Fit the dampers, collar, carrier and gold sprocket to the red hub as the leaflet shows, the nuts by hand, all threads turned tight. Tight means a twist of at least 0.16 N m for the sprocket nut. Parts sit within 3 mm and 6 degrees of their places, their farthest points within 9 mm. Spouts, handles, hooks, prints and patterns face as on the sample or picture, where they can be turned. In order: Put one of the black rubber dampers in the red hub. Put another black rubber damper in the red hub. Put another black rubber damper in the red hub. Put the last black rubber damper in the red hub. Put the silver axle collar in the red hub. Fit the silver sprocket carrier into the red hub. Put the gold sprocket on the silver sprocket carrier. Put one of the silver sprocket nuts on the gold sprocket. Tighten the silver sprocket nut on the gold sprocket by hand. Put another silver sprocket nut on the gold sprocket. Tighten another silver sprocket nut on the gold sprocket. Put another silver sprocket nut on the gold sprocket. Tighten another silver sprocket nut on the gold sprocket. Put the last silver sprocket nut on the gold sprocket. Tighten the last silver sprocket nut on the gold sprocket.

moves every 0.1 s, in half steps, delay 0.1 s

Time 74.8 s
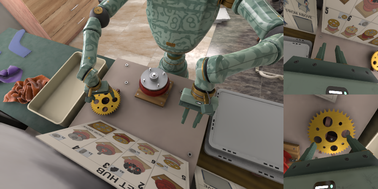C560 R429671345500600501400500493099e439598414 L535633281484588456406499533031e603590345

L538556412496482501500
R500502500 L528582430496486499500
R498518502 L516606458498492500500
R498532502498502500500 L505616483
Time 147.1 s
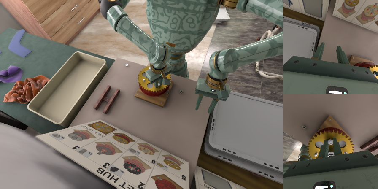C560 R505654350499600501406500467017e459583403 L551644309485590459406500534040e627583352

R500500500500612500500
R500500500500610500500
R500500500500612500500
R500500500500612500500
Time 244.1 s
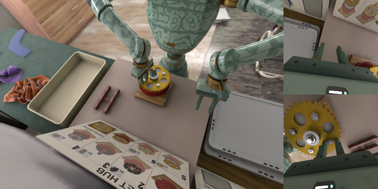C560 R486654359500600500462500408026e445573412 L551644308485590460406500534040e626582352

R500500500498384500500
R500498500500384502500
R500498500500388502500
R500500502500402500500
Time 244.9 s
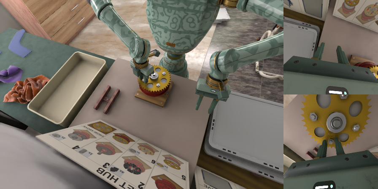C560 R486654359500600500573500432026e445572412 L551644308485590460406500534040e626582352

R502500500500530500475
R502500500500560500500
R502500500500586500500
R502500500500606500500
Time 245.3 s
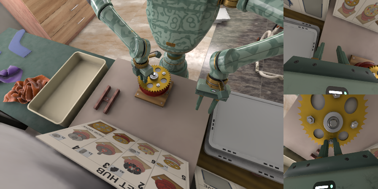C560 R486654359500600500550500414017e445573412 L551644308485590460406500534040e626582352

R502500500500616498500
R502500500500614498500e500498500
R502500500500614500500
R502500500500614500500
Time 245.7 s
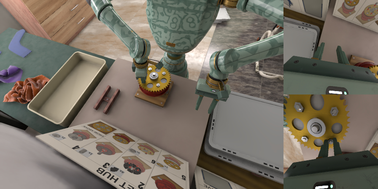C560 R486654359500600500458500409017e445573411 L551644308485590460406500534040e626582352

R502500500500602500500
R502500500500588500500
R502500500500570500500
R502500500500558498500
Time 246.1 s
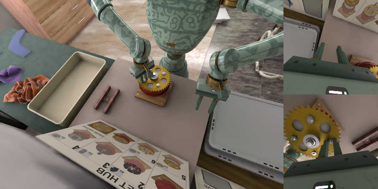C560 R486655359499600500411500455017e445574411 L551644308485590460406500534040e626582352

R502500500498554498500
R502500500500554500500
R502500500500554500500
R500500498500554500500
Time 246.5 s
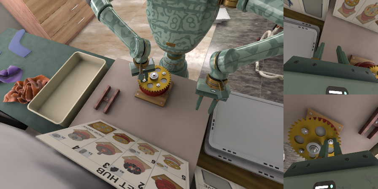C560 R487655359500600500401500490017e444574412 L551644308485590460406500534040e626582352

R500500498500554500500
R500500500500554500500
R500500500498554500500
R502500500498556500500
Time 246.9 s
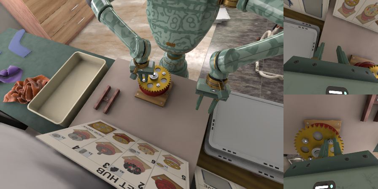C560 R487655359500600500404500529017e444575412 L551644308485590460406500534040e626582352

R502500498500556500500
R500500500500490500500
hold
hold
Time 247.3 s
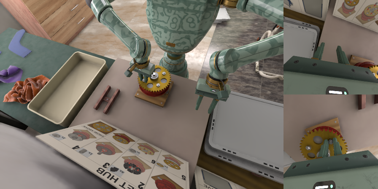C560 R487655359500600500408500540017e444575412 L551644308485590460406500534040e626582352

hold
hold
R500498502500508500500
R500498502500516498500
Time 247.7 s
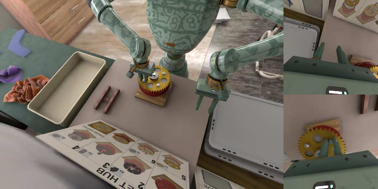C560 R487655359500600500409500542017e444575412 L551644308485590460406500534040e626582352

R502498502500514498500
hold
hold
R500498500500502500510
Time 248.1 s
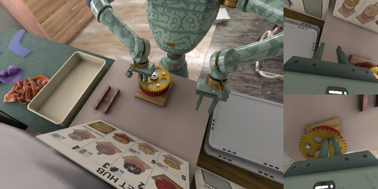C560 R487655359500600500411500546017e443576412 L551644308485590460406500534040e626582352

R500498500500502500509
hold
R500500502
R500496502
R502478502
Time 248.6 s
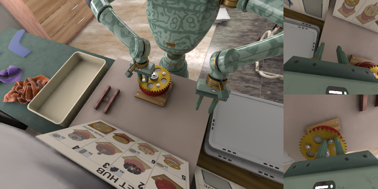C560 R487655359500600500411500547026e443575412 L551644308485590460406500534040e626582352

R500454502498494502500
R497428506488472500500
R491412513478448500535
R475422532474432499500
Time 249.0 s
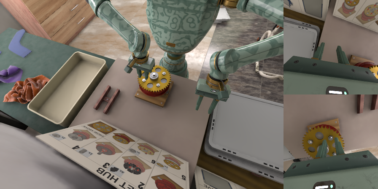C560 R486643360501600494406503533031e439567418 L551644308485590460406500534040e626582352

R463444552472426499500
R457468565470426498500
R456490569471430500500
R461504564477438502500
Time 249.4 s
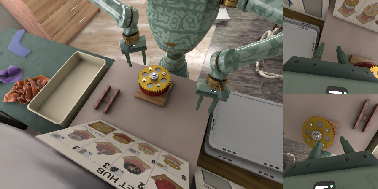C560 R477632373512595473404504472061e422565439 L551644308485590460406500535040e626582352

R470514551482450500500
R482522529488466500500
R494524511494482499500
R500516502498492500500
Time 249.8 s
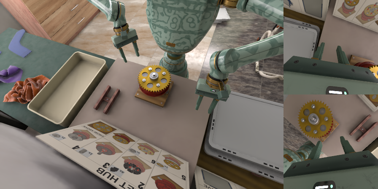C560 R473636380520592467415500448061e415570450 L551644308485590460406500534040e626582352

hold
hold
hold
hold
hold
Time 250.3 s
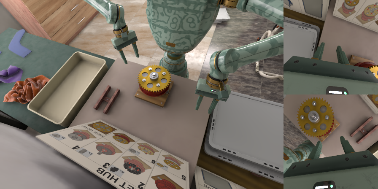C560 R473637380520592467416500446061e414571450 L551644308485590460406500534040e626582352

hold
hold
hold
hold
R502500502
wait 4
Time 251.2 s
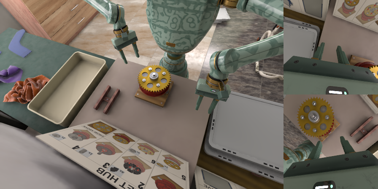C560 R473637380520592467416500446061e414571450 L551644308485590460406500534040e626582352

hold
hold
hold
hold
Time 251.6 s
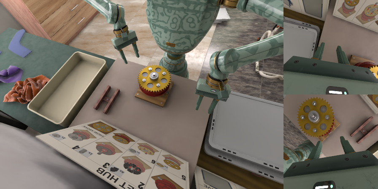C560 R473637380520592467416500446061e414571450 L551644308485590460406500534040e626582352

done
